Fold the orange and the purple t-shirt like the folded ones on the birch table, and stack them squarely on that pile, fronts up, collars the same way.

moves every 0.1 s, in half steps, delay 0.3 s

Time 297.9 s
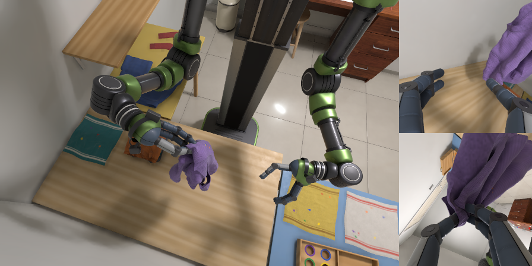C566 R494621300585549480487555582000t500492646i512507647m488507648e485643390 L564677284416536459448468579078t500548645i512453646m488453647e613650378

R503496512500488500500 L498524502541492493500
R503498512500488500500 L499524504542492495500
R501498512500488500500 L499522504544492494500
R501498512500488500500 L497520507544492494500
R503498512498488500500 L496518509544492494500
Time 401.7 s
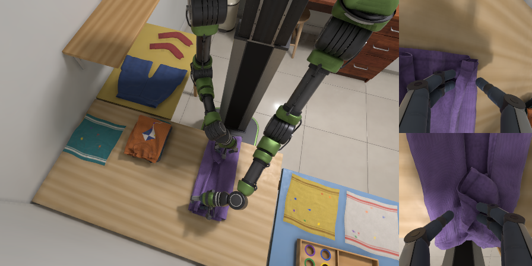C566 R536758345500600500402500520042t500469645i512529646m488528647e504705434 L501761277453588493414456525038t500528645i512473646m488473647e585689346

hold
Lm500498500
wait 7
Lm500498501
hold
hold
R500490502500502498500t500505500i500496500m500495500 L500490502t500499500m500501500
R500478502 L500482502500498498500t500493499i500505500m500505499
R500468502500504498500i500496500 L502472502499496496500t500497500i500503500m500504500
R500464502500506498500t500503500 L502468502501494496500t500495499i500504499m500505499
R500462502499508496500t500508498i500494499m500494499 L505466503501494496500t500488496i500510497m500510497
R500462502499508496500t500502500i500499500m500498500 L502464502501494496500t500497500i500502500m500502500
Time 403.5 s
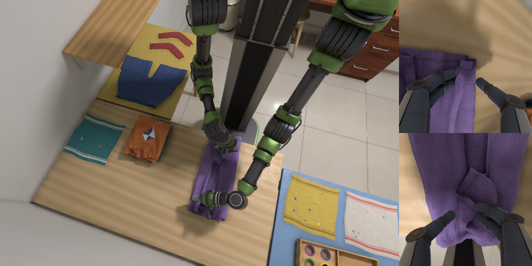C566 R536756345501600500402501521035t500473645i512526646m488525647e504705434 L501759277453588492413456525034t500526645i512474646m488474646e585690347

R500464502499506496500t500499500m500501500 L504466501501494496500t500503501i500498501m500498501
R500466502499508496500m500502500 L504468501501494494500m500495502
R498472500499512494500t500498501 L506470499503490495500i500497501
R495476497497516495500 L508472498503488495500t500502501
R485482487497520495500 L513474495505484495500
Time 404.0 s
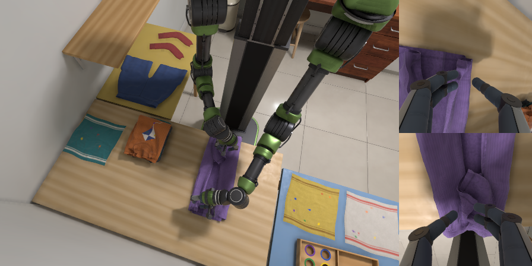C566 R536749345503600499403503526029t500477645i512523646m488523646e504705435 L502753277457590491411459520027t500522645i512478646m488478646e586692350

R474482477497524495500 L518476496507480494500
R461484463497528495500 L525478492507478494500
R448486452497528495500 L532480489507476494500
R438488440497530497500 L538480486507476494500
R429488430497530497500 L542480485509476496500
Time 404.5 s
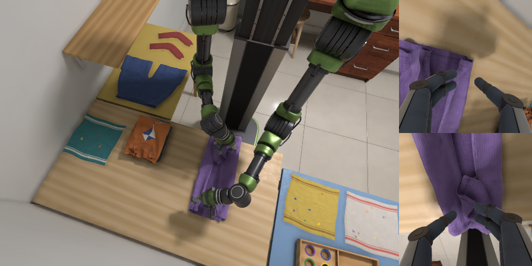C566 R533744343507600497408508539031t500475646i512524646m488523646e504704436 L504747276462592490408462509032t500525646i512476646m488477647e588694353

R428488422497530497500 L544482484509474496500
R427490418497530495500 L543484482509474494500
R431492417497530495500 L540486485509474494500
R436494416497532497500 L538490486509476494500
R447494419497530497500 L534492488509476494500
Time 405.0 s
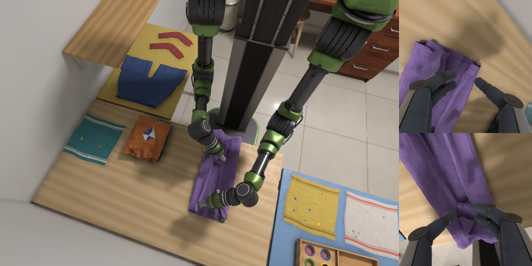C566 R520742328510599493419512557031t500475646i512524646m488523646e506705428 L513743273467594489407466490032t500525646i512476646m488477647e591696355

R459496423497530497500 L528496490507476494500
R468498427498530498500 L525498491507474494500
R472500428500530498500 L521500493507474496500
R474502430500528498500 L521498491507474496500
R475504432500528498500 L519500492507476496500
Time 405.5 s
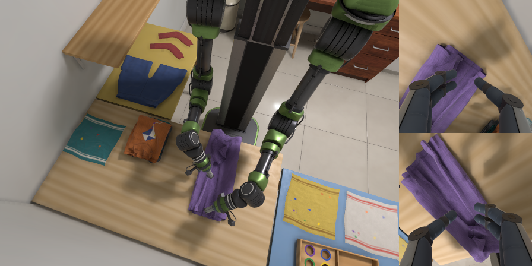C566 R508741311512599489434516574031t500475646i512524646m488523646e504705414 L520742270473596490409471471032t500525646i512476646m488477647e593697356

R477506433500528498500 L517502492507476494500
R480506435500526498500 L515504493505478495500
R482506438500524498500 L515504493505478497500
R485506440500524498500 L513504493505480497500
R488508443500524498500 L511504494505480497500
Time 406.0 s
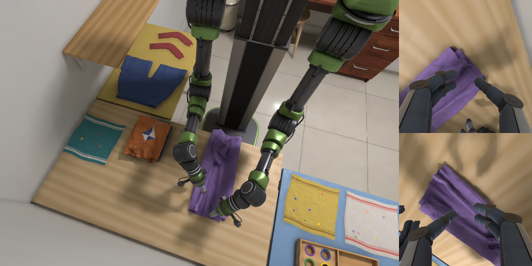C566 R502742295511599488452516586031t500475646i512524646m488523646e502703403 L524743268478597491415476453032t500525646i512476646m488477647e593697357

R490508445500522498500 L509506494505480497500
R493508448500520498500 L509506496505482497500
R494508452500518500500 L507508496503484497500
R494506456500516500500 L507506496503486497500
R496506462500514500500 L505506497503488497500
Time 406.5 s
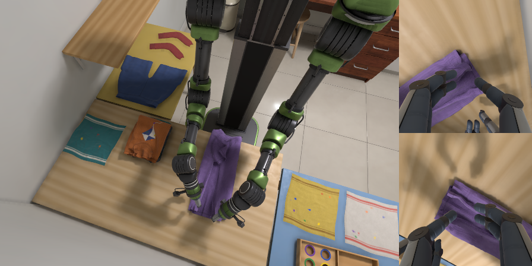C566 R499744282511598486467517593031t500475646i512524646m488523646e501700393 L527744266481598492423480440032t500525646i512476646m488477647e593697357

R499504476 L503504497502492498500
hold
R502500500498502500500 L500500502500498500500
hold
hold
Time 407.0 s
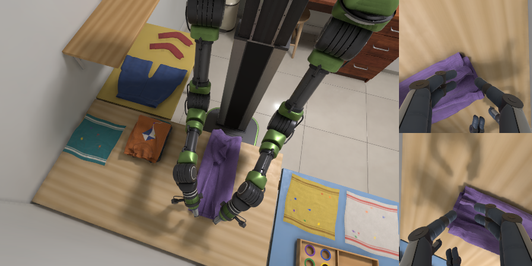C566 R498746274510599486477516596031t500475646i512524646m488523646e500697385 L528746265484598493428483433032t500525646i512476646m488477647e592696356

R500498502500500500500
R500502502 L500502502
R500508500 L500508502500500498500
R500518500502500502500 L500516502
R502524500 L500524502501500496500
R502528500505500503500 L502530500
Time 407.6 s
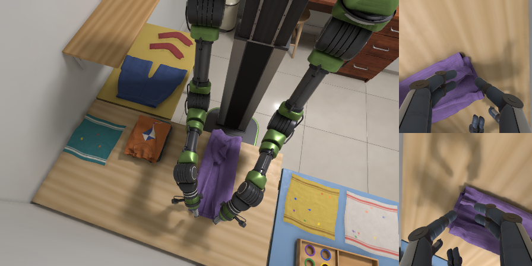C566 R498746274510598485478517596031t500475646i512524646m488523646e501697385 L528746265484598493429483432032t500525646i512476646m488477647e592696356

R502530500503500503500 L500532500501500496500
R502532500503500503500 L500534500501500496500
R502534500503500503500 L500534500501500496500
R502534500503500503500 L500532500501500496500
R502532500505500503500 L500532500501500496500
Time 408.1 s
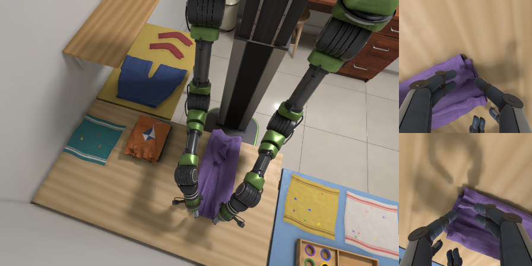C566 R498751273508599487477514596031t500475646i512524646m488523646e501697383 L528751265486599494428486432032t500525646i512476646m488477647e591696356

R502530500 L500528502501500496500
R502524500503500503500 L500524502501500496500
R500518500 L500518502
hold
hold
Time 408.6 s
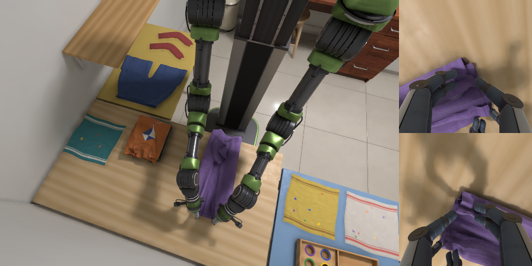C566 R498758273506599490477511597031t500475646i512524646m488523646e501696381 L528758264490599495428489432032t500525646i512476646m488477647e590695354

hold
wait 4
L498498502
hold
hold
hold
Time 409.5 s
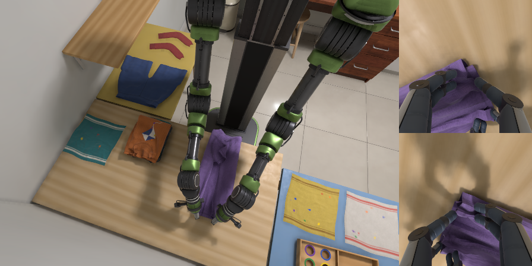C566 R498761273505599491477510597031t500475646i512524646m488523646e501695381 L528761264491599495428490432032t500525646i512476646m488477647e589694353

hold
R502502502 L500502500
R502504502 L500504500
R502508502 L500506500
R500508500 L500506502
R500508500 L500508502
R500506500 L500508502
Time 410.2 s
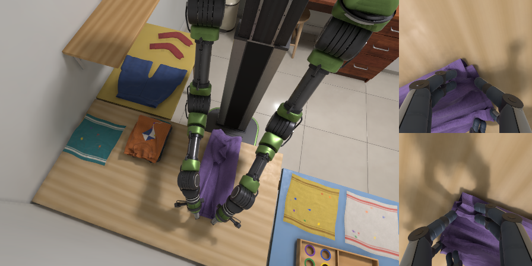C566 R498761273505599491477510597031t500475646i512524646m488523646e501695380 L528761264491599495428490432032t500525646i512476646m488477647e589694353

R502506502 L500508502
R502508502 L500508500
R502508502m500501501 L500508500
Ri500500501
L500506502
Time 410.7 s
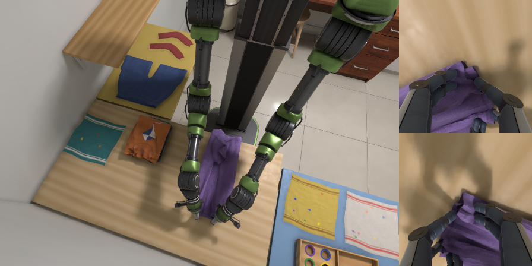C566 R498763273505599491477510597031t500475646i512524646m488523646e501695380 L527763264491599495428490432032t500525646i512476646m488477647e589694353

hold
hold
hold
Lm500499501
Rm500501501
hold
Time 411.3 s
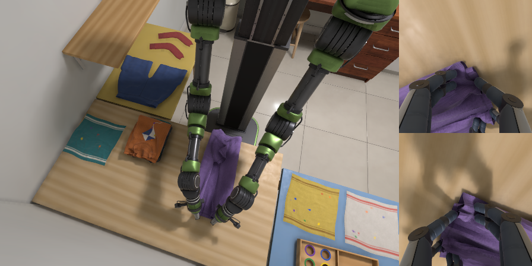C566 R498763273505599491477510597031t500475646i512524647m488524646e501695379 L527763264491599495428490432032t500525646i512476646m488476646e588693352

Ri500501500
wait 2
R500506502502500500500 L500506502502500500500
R500506502505500497500 L500508502506500499500
R500508500509500496500 L500506502510500498500i500500501
R500506500513500495500i500501501m500502501 L500506502511500495500
R500506500515500495500 L500506502515500495500
R500506502515500495500 L500506502515498495500
R500506502515500495500 L500506502516498497500
R500504502514500497500 L500506502514500497500
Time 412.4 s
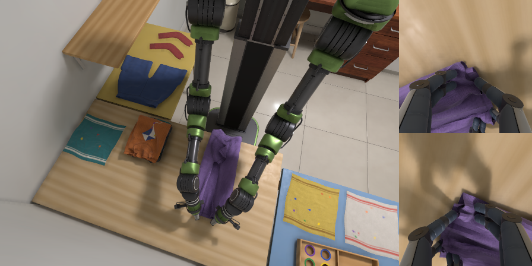C566 R498764272506600496477506597031t500475646i512524646m488524646e500693376 L527764264492600500427494431032t500525646i512476647m488476647e587692349

R501504504512502497500 L501506504512500497500i500499500
L503506503m500499500
Li500499500
R501506506 Li500499500
hold
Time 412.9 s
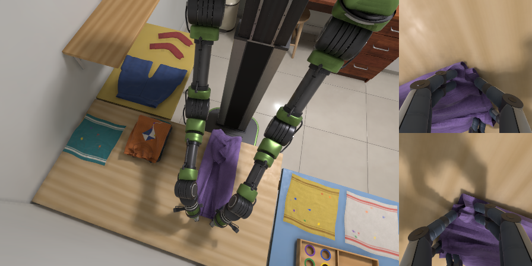C566 R498764272509599506477496597031t500475646i512523647m488524647e499689370 L527764264495599510428504431031t500525645i512477647m488476647e584688344

Ri500502501
L503508505
hold
Rt500499499i500502500
hold
Lt500501500
R501504504i500503501m500501500
Rt500502501i500498501m500496500 Lt500497500i500504500m500505499
R501504506t500503501i500496501m500495500 Lt500496500i500505500
Rt500503501m500495500 L506506507m500505500
R500506508t500505500i500495500m500494500 L506508509t500496500i500505500m500504500
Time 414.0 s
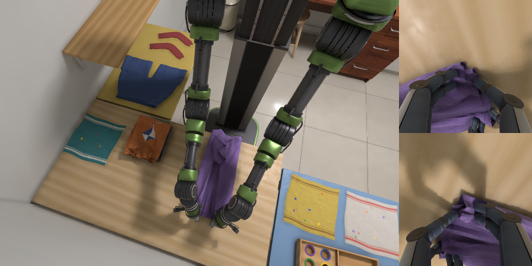C566 R498764272510599507478495597031t500475645i512523646m488524647e499688369 L527764264495599511428504431032t500525645i512476646m488476647e584687343

R500506508t500505500i500494500m500494500 L506508509i500505500m500504500
R500506508t500505500m500494500 L506506509t500497500m500505500
R500506508t500505500i500495500m500494500 L506506507t500497500i500504500
R500506508t500505500i500495500m500494500 L506508507i500504500m500504500
R500506508t500505500i500495500m500494500 L508508507t500497501i500504500m500505500
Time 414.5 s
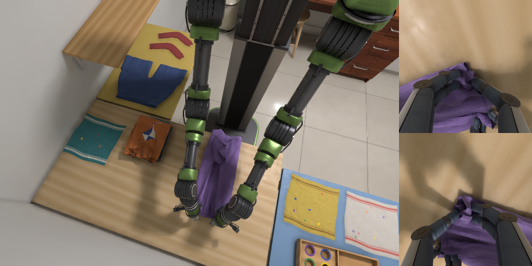C566 R498764273510599507478495597020t500480646i512518647m488517647e499689370 L527764264496599511428504431020t500519645i512482646m488482646e584688344

R500506508t500505500i500495500m500494499 Lt500497501i500504500
R500506508t500506500i500495500m500493499 L508506508t500497500i500504500m500505500
R500506508t500506499i500495500m500494499 L508508508t500496500i500504500m500505500
Rt500506499i500495500m500494499 L508508508t500495500i500504500m500505500
R499506506t500502499i500495500m500494499 Li500504501m500505500
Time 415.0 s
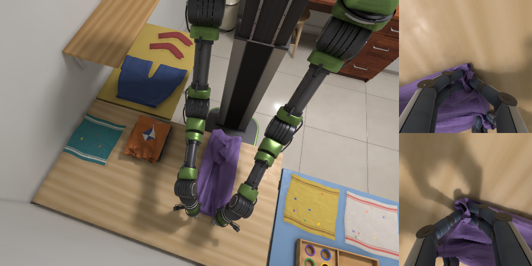C566 R498764274510599508478495597008t500486646i512512646m488511647e499689371 L528764265495599511428504431011t500516645i512487646m488488647e585688344

Ri500499500m500494499 Lt500495500i500504500m500506499
R499506504t500510496i500494497m500493497 Lt500497500i500505500m500506499
Rt500519491i500488494m500487493 Lt500501500i500505500m500506500
Rt500525487i500483492m500482491 Lt500501500i500505500
Rm500483491 Li500505500
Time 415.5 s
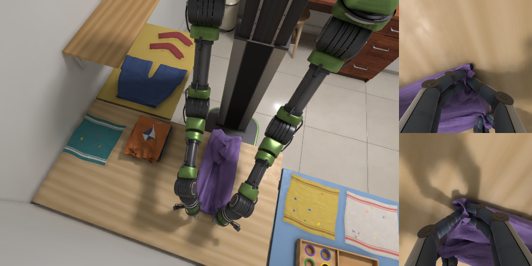C566 R498764275510599507478495597004t500487646i512509647m488508647e499690372 L529764266495599511428504431002t500512646i512492647m488494647e585689345

Lt500491496i500505497m500507496
Lt500482492i500511494m500513493
Lt500476488i500516491m500517490
hold
hold
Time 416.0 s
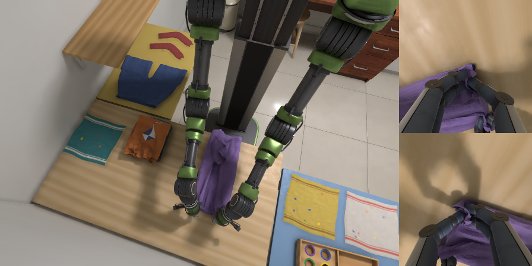C566 R498764275510599507478495597000t500491644i512506645m488507646e499690372 L529764266496599511428505431000t500512645i512495646m488497647e586689345

hold
R501498506498498498500 L503502505500500502500
R502492508497498497500 L504494507
R500484510495498495500t500520489 L504488509499502504500
R500478510493500495500 L505478511497502507500
R503472512493500495500m500484492 L505474513496502509500i500514493
R505468511490498494500 L505470513496502511500
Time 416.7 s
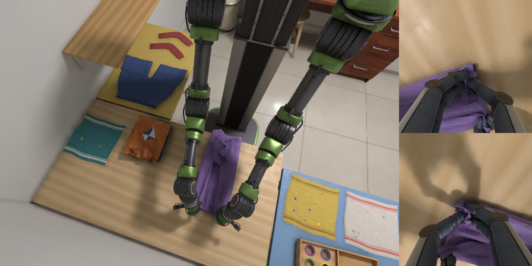C566 R498764275511599507477496597000t500492644i512506645m488506646e499691373 L529764266495599511428504431000t500510645i512497645m488498647e586690346

R505466513490498492500 L505468513496502511500
R503466516490498492500 L505466513496502511500
R504466518489498494500 L506466517494502511500
R504466520487498497500 L506464519492502512500
R505464521485498497500 L507464521490502510500
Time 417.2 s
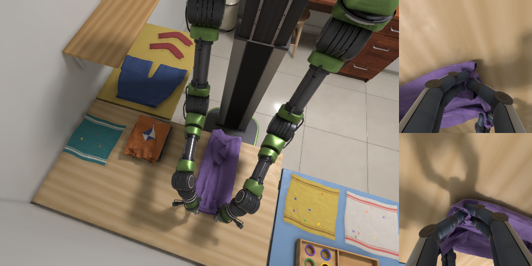C566 R499758277515599501476503597000t500492644i512506645m488506646e499694379 L529758268488599509427497432000t500510645i512497645m488498647e590693351

R507464523485498497500 L507464523488502511500
R507464523485498497500i500486493 L507466523488500509500
R508466525483498498500 L508468525488500511500
R506468525483500498500 L508466525488500511500
R506468527485500497500 L508468527488502511500
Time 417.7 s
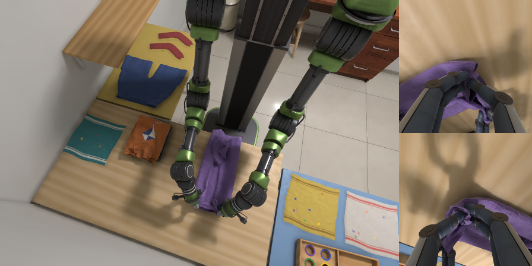C566 R500750281518598491475514596000t500492644i512506645m488506646e500698388 L530751272480598502426487434000t500510645i512497645m488498646e594698358

R508470527485500499500 L510468526488502509500
R508472527485498499500 L510472526490502508500
R508474527485498499500 L509474525490502508500
R508476525487498499500 L508476525490502508500
R505478523487500499500 L507480523492500508500
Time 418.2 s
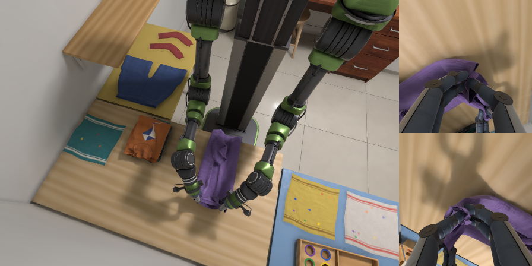C566 R501744286519596480475525594000t500492644i512506645m488506646e501702398 L532744277473596494427475436000t500510645i512497645m488498646e599701368

R505482523489500498500 L507482523491500506500
R504484520491500498500 L506484519493500506500
R506486517494498499500 L506486517495502505500
hold
L503496505
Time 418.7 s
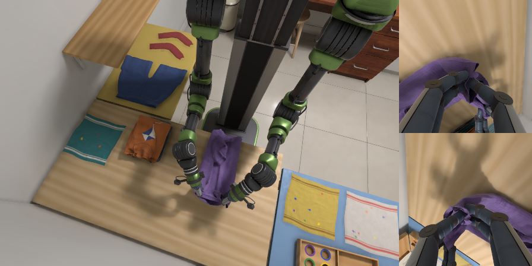C566 R502739291520594471474534591000t500492644i512506645m488506646e503704406 L533739281468594487429467438000t500510645i512497645m488498646e603704375

R500498502498500500500
hold
hold
hold
B498500500
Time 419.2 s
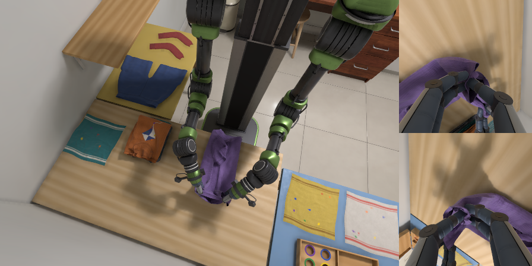C566 R503738292521593469474536590000t500492644i512506645m488506646e503704409 L534738283466593486429465439000t500510645i512497645m488498646e605704378

B491500500
B478500500
B463500500
B451500500
B442500501
B437500501
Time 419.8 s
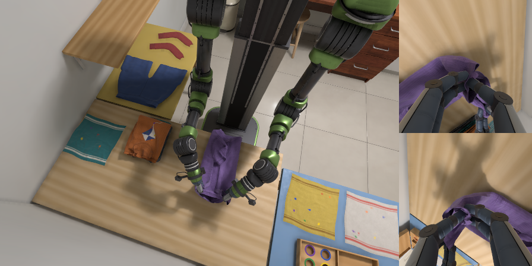C566 R504738295521593469474536590000t500492644i512506645m488506646e504704413 L535739286466593487429465439000t500510645i512497645m488498646e606704382

B436500501
B439500500
B444500500
B453500500
B465500500
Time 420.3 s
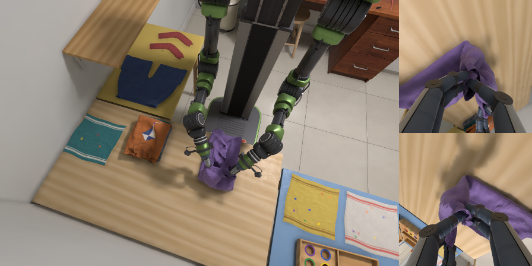C566 R513737325521593469473536589000t500492644i512506645m488506646e513704441 L544738315466593486429465439000t500510645i512497645m488498646e614704410

B479500500
B491500500
hold
hold
hold
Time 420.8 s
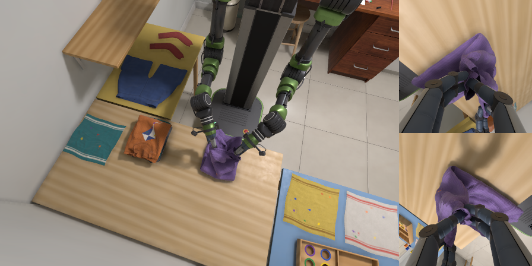C566 R519737346521593468473536589000t500492644i512506645m488506646e519704462 L550737337466593486429464439000t500510645i512497645m488498646e620704431

hold
hold
hold
hold
hold
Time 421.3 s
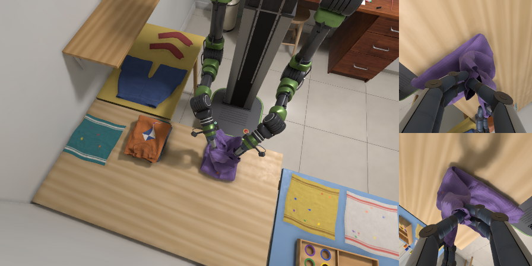C566 R519738345521593469473536589000t500492644i512506645m488506646e519704463 L550738336466593486429465439000t500510645i512497645m488498646e621704431

hold
hold
hold
R502500508498500500500 L502500508498500500500
R503502512496500499500 L503502512497500503500
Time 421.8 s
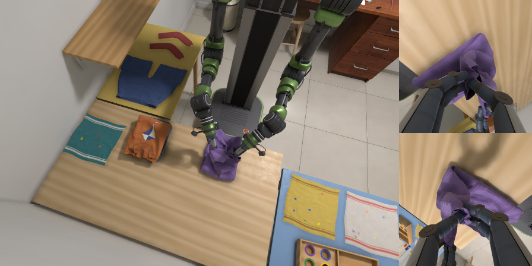C566 R519738345521593469473536589000t500492644i512506645m488506646e519704463 L550738336466593486429465439000t500510645i512497645m488498646e621704431

R503506516494500499500 L503506516
R504508520494500499500 L506506519495500505500
R507508523494500499500 L507508521493500506500
R507508525491500498500 L507510525493500508500
R508512527491500498500 L506510525493500508500
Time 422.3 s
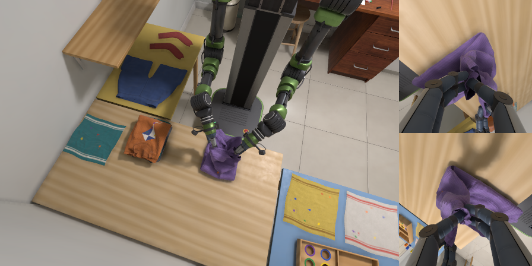C566 R519738347521592467474538589000t500492644i512506645m488506646e519705465 L550739338465592485429463440000t500510645i512497645m488498646e621704433

R506512527489500498500 L506512529493500508500
R506514529489500498500 L506514529492500508500
R509516531489500496500 L509516531492500508500
R509518533489500496500 L509516531492500508500
R509518533489500496500 L509516533492500508500
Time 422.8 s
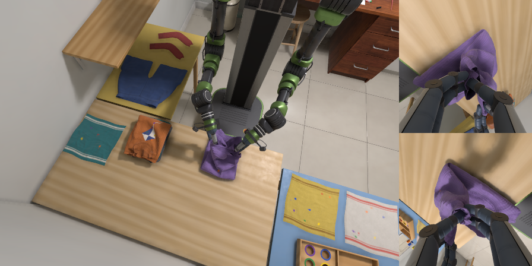C566 R521741351522590462474543586000t500492644i512506645m488506646e521705472 L551741342461590481431457441000t500510645i512497645m488498646e625705440

R509518533487502499500 L509518533490498508500
R509518531487502499500 L511518532490498508500
R509520533487500499500 L509518533490500508500
R509520533487500497500 L509518533490500510500
R509520533487500497500 L509520533490500510500
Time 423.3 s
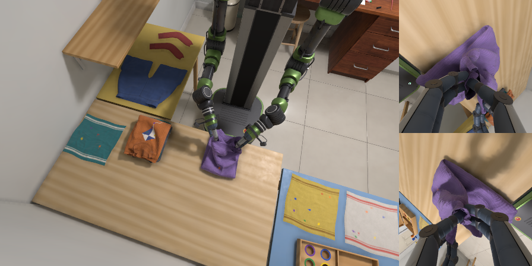C566 R522744358524586455475551583000t500492644i512506645m488506646e523705482 L553744349455586475434450444000t500510645i512497645m488498646e630705449

R509520531487502497500 L509520531490500510500
R508520529487500499500 L508520529492500508500
R508522529487500499500 L508520529492498508500
R508520527487500499500 L508520527492498508500
R508520527487502497500 L510520527492498508500
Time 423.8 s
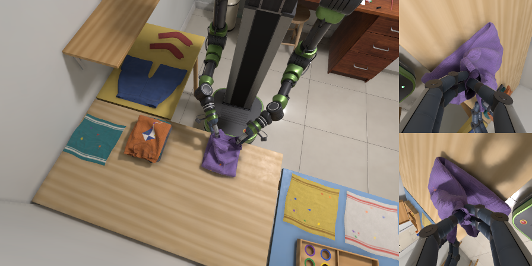C566 R524748364525581447476558578000t500492644i512506645m488506646e525704491 L555748355450581469438441448000t500510645i512497645m488498646e634704457

R507518525487502499500 L509518523492500508500
R507518523489502498500 L509518523492500508500
R504516520489500498500 L507518521493500506500
R504516520491500498500 L506516517493498506500
R503514516 L505514515495498505500
